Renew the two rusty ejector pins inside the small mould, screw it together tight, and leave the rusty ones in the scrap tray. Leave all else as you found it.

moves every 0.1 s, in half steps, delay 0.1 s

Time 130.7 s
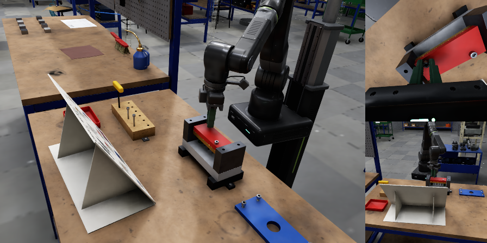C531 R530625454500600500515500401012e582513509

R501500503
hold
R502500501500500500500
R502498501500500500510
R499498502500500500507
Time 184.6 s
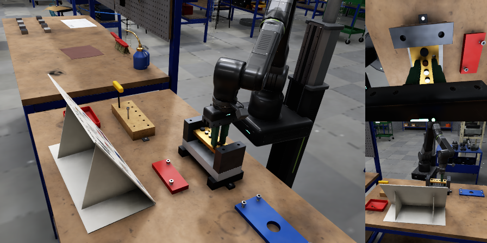C531 R536630435500600500414500449020e581518496

hold
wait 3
R501482503
R501464503
R501438503
R501420503
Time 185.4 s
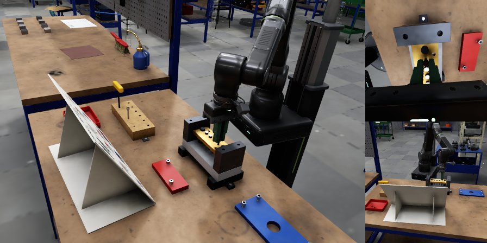C531 R536626435500600500414500449011e582517497

R501404503
R498400504500502500500
R488418510498508499500
R474444516496516500500
R451474527493532501500
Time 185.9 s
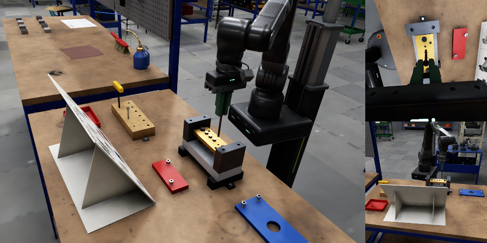C531 R534603436500600499412500452011e585513506

R429494539491548500500
R411508550487562498500
R399512555483572498500
R393514559482576496500
R393512559483576494500
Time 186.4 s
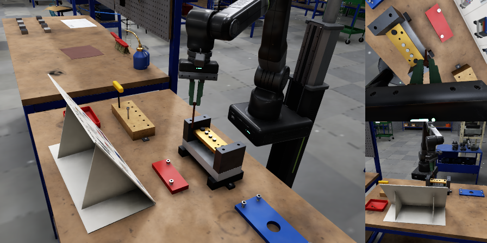C531 R512603447498599488400499503011e579512512

R393512559482576491500
R394512557483574489500
R393512559482574487500
R394512557480574486500
R395512559479574483500
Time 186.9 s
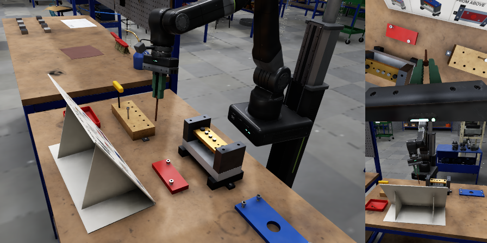C531 R484607462496597474426514565011e566515515

R396512558480572481500
R396512558480572477500
R394512557478570476500
R394512557478570473500
R396510558478570471500
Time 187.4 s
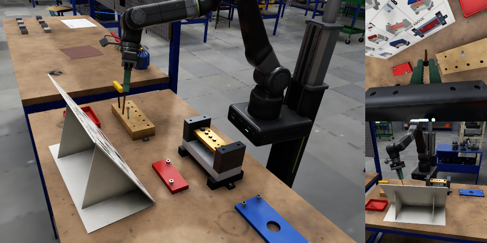C531 R455610477493591460486539591011e547523519

R396510558479568470500
R396512558478566467500
R394512557477566464500
R396514556477564464500
R408522550479558465500
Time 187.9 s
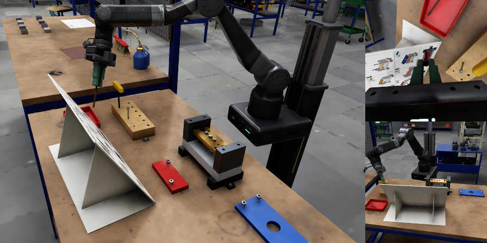C531 R426614493492585447553548569011e525540527

R423534542480552468500
R446552529482548469500
R468562515483542471500
R486554506489526481500
R497538501495512493500
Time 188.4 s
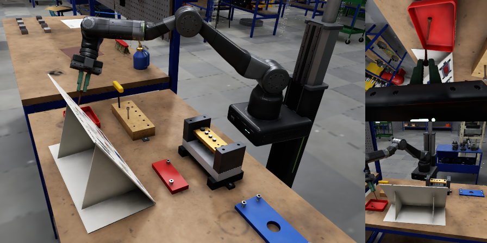C531 R410628501491577437589535530011e508562534

R503520499
R503504499500502500500
hold
hold
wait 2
R505498498
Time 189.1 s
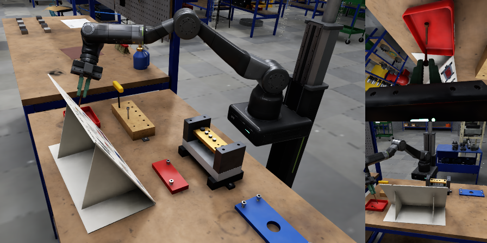C531 R410630501490577437590534527011e507562534

R506498496
hold
hold
hold
R504516500
R506536501
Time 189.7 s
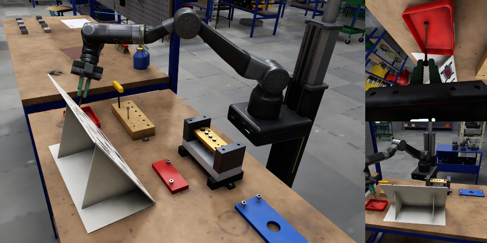C531 R410630501490577437590534527011e508562534

R504550502
R500550504
R491548513
R483542521
R483538521
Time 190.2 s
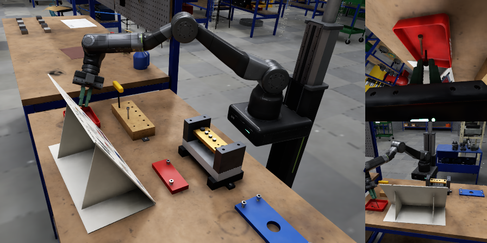C531 R410642502490577437590534527011e505567535

R486534511
R489528504
R492524503500500500511
R497514501
R500504500
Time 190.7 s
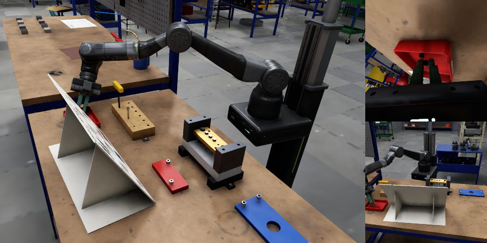C531 R405651506490577437590534527011e501576536

hold
hold
hold
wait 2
R505480509
R506460519501500503500
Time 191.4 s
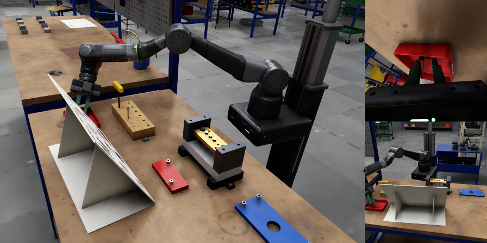C531 R405652506490577437590534527022e500577536

R506436519505492507500
R508426511508480515500
R521428499519454534500
R538440490529428550500
R554456482532412556500
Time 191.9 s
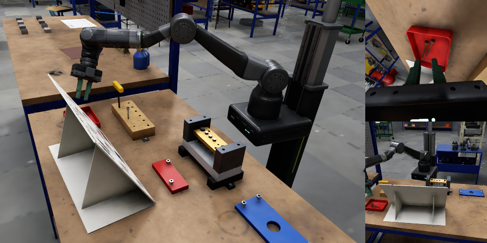C531 R410634508490582444566547558022e507563535

R562470479532408554500
R568476480531404549500
R569476478531402545500
R569476478531400540500
R569476478531400537500
